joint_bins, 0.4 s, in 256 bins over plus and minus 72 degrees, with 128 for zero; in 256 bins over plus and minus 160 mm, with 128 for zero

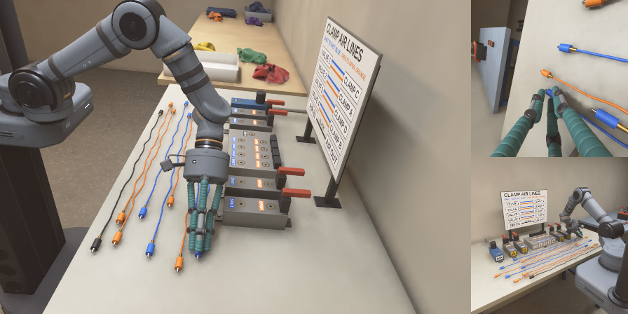R joints 45 -41 48 99 -81 61 -29, 566 -342 841, 1 -71 -70, -87 34 -36, 19. Torso joints 684. Base. Camera 602 -795 1362, 3 84 -54, 100 2 10

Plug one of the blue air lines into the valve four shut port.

128 128 128 128 128 128 127 19 128 128 128 128
